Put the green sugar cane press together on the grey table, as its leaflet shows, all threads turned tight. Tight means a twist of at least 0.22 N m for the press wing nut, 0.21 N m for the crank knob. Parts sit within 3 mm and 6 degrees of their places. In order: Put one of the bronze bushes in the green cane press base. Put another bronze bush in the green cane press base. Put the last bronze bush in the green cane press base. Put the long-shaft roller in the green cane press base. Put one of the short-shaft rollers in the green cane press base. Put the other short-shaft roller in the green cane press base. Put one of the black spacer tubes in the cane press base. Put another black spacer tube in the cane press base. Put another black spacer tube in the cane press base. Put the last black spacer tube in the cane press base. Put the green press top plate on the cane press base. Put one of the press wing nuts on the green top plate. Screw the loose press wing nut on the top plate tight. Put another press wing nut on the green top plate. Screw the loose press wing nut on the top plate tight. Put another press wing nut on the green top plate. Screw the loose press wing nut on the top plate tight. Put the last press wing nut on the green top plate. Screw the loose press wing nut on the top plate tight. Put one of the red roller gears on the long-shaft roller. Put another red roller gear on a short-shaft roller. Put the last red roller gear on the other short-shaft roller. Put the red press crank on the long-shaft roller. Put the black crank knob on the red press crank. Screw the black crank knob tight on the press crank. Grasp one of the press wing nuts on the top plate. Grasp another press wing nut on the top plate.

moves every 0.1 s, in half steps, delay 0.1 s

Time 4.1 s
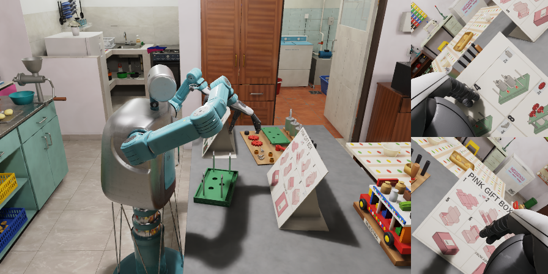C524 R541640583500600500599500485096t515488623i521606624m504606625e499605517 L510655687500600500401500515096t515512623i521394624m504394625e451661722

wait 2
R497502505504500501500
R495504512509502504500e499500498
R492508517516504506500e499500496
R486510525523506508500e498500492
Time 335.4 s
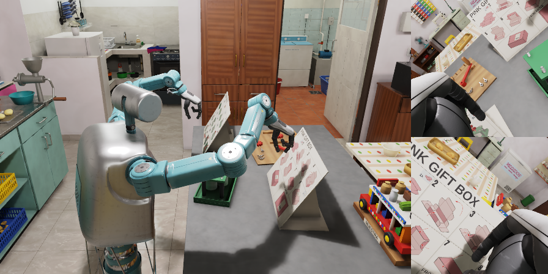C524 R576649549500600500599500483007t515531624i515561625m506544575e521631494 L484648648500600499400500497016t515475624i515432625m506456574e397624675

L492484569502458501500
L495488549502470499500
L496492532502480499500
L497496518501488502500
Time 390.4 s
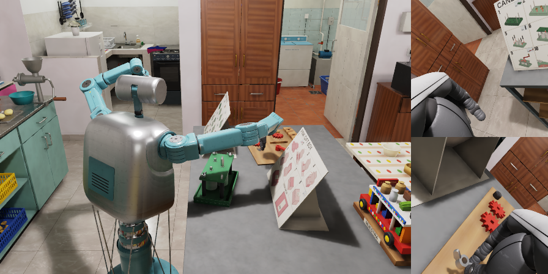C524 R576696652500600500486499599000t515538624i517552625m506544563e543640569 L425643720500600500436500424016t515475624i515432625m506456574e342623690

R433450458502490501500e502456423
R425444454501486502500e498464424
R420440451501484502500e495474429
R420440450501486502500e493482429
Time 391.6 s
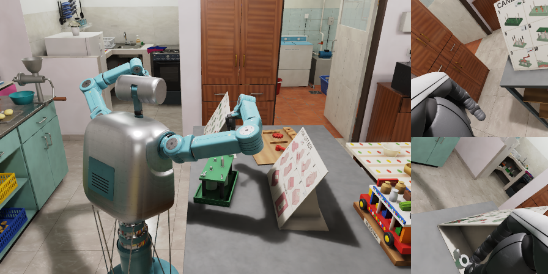C524 R528661622499600505459495591000t515538624i517552625m506544563e540628529 L425643720500600500436500424016t515475624i515432625m506456574e342623690

R465472479
R478482487499496502500
R490492494
R498498499
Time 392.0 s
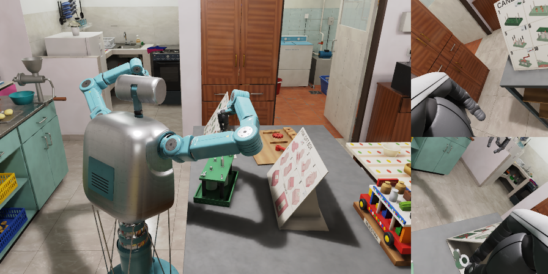C524 R520654617497600505455494589000t515538624i517552625m506544563e538627526 L425643720500600501436500423016t515475624i515432625m506456574e342623690

hold
Rt502510497i501491497m500501500
B500500499
B498500492
B495499478
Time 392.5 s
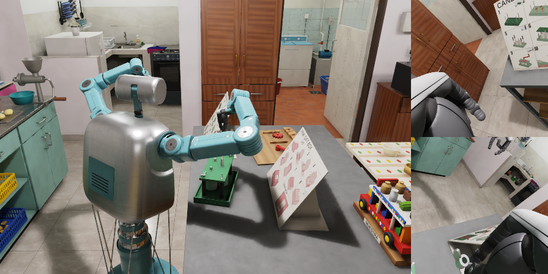C524 R520654617497600505455494589000t516539624i516553626m506545563e538627526 L425643720500600501436500424016t515475624i515432625m506456574e342623690

B492498463
B489497450
B487497441
B486497434
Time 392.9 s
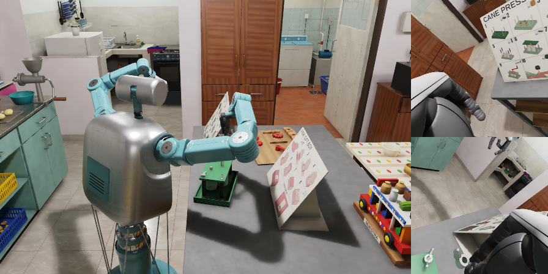C524 R522654602497600505464494593000t516539624i516553626m506545563e531627509 L439644715500600500428500431016t515475624i515432625m506456574e354623694

B485497432
B485497433
B486498438
R500500500499500498500 B488498446
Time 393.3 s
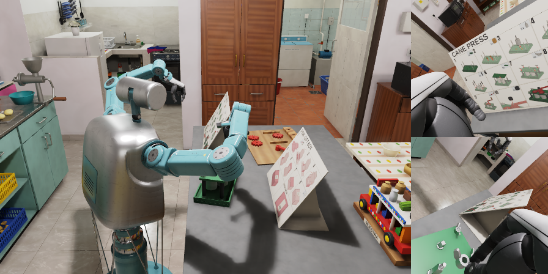C524 R523654572499600506484494599000t516539624i516553626m506545563e512627480 L465643699500600501415500447016t515475624i515432625m506456574e377623697

B491498457
B494498471
R501500502 B498499486
hold
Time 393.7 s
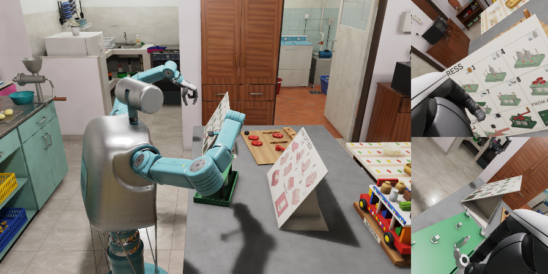C524 R520654552500600506498494600000t516539624i516553626m506545563e496627462 L479643687500600501409500459016t515475624i515432625m506456574e392623696

hold
hold
hold
hold
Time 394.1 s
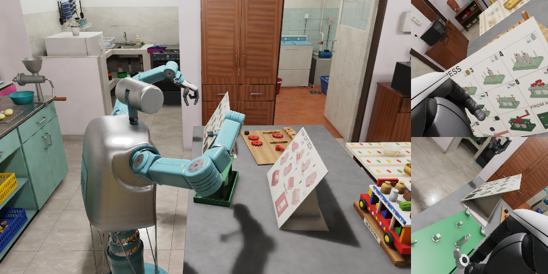C524 R520654552500600506499494600000t516539624i516553626m506545563e496627462 L480644687500600501408500460016t515475624i515432625m506456574e393623696

hold
R500512500
R498528499
R498546499
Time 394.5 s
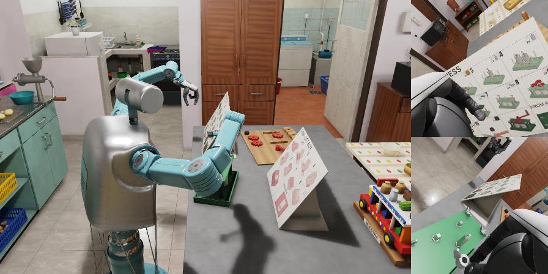C524 R520655552500600506499494600000t516539624i516553626m506545563e496628462 L480643686500600501408500460016t515475624i515432625m506456574e393623696

R499554498
R498556499
R498550501
R500536500
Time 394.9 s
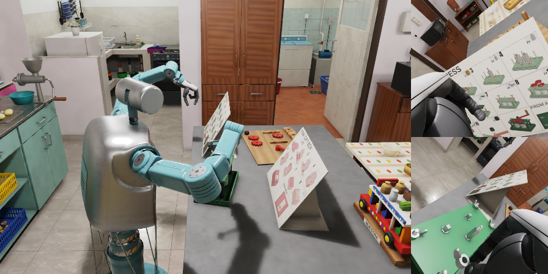C524 R519666551500600506499494600000t516539624i516553626m506545563e495632460 L480643686500600501408500460016t515475624i515432625m506456574e393623696

R500522500
R500510500
R500504500
hold
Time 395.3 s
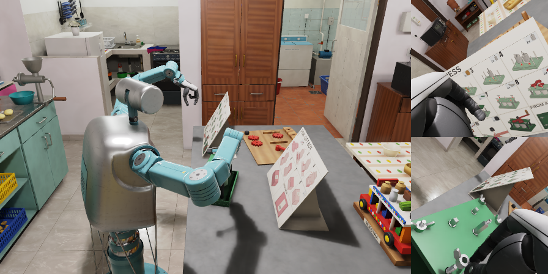C524 R519671552500600506499494600000t516539624i516553626m506545563e495634459 L480643686500600501408500460016t515475624i515432625m506456574e393623696

hold
R500500500501500502500
R500504500502500501500
R502510499504500501500
R501512498504500501500
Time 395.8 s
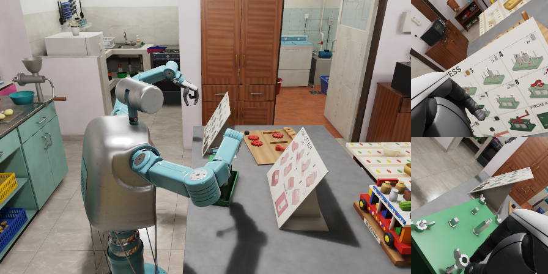C524 R519672552499600507499493600000t516539624i516553626m506545563e495635459 L480643686500600501408500460016t515475624i515432625m506456574e393623696

R499510498
R500508500
hold
R500504500
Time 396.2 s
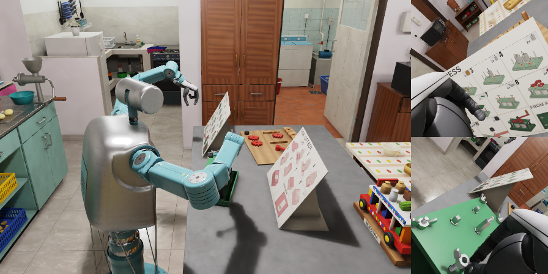C524 R519674551499600509499491600000t516539624i516553626m506545563e495636458 L480643686500600501408500460016t515475624i515432625m506456574e393623696

R500504500
R500506500
R500508500
R500510500
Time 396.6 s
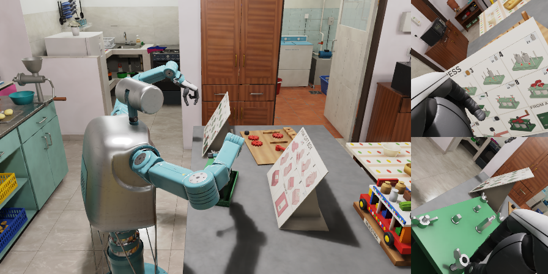C524 R519675551499600508499492600000t516539624i516553626m506545563e495637458 L480643686500600501408500460016t515475624i515432625m506456574e393623696

R500510500
R500508500
R500506500
R500506500
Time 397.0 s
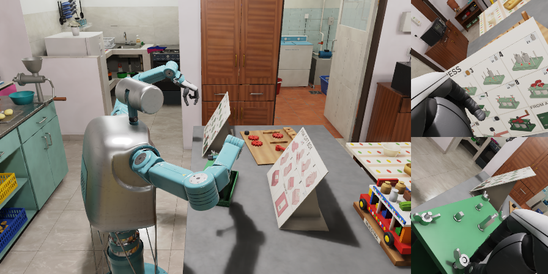C524 R519677551499600509499491600000t516539624i516553626m506545563e495637458 L480643686500600501408500460016t515475624i515432625m506456574e393623696

R500506500
R500504500
R500502500
hold
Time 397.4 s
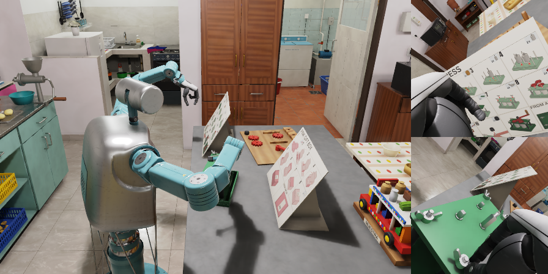C524 R519678551499600508499492600000t516539624i516553626m506545563e495638458 L480643686500600501408500460016t515475624i515432625m506456574e393623696

hold
Rt501505498i501494498
Rt500501500i500499500
Rt500499500i500501500
Rt500498500i500502500
Rt500498500i500502500
Rt500497500i499504500
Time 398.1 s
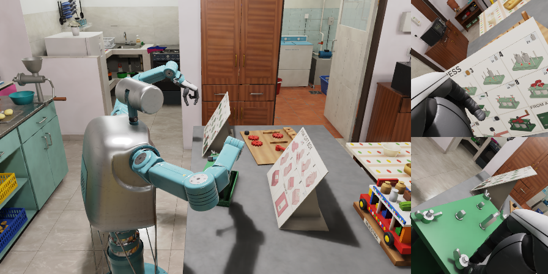C524 R519678552499600509499491600000t515536624i516553626m506545563e495638458 L480643686500600501408500460016t515475624i515432625m506456574e393623696

Rt500492500i498515500m500499504
Rt500487500i498521498m500499506
Rt500484500i499524498
Rt500489500i500513499m500499506
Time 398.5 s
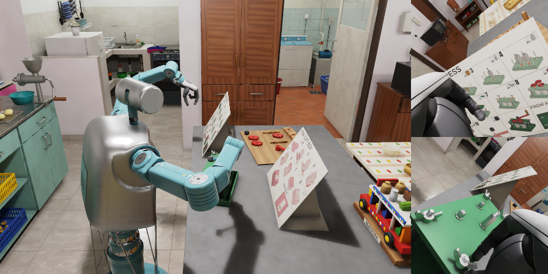C524 R519678551499600508499492600014t515527624i515567625m507544567e495638458 L480643686500600501408500460016t515475624i515432625m506456574e393623696

Rt500495500i500504500m500499505
Rm500499505
R490500503498500501500i500498500
R473498507494500500500e502486506
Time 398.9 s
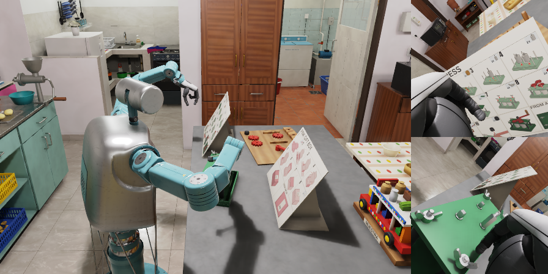C524 R519678551499600508499492600025t515519624i515575625m507543573e495638458 L480643686500600501408500460016t515475624i515432625m506456574e393623696

R461496517489500499500e507474511
R461498525489500499500
R472502533492500500500
R488502541
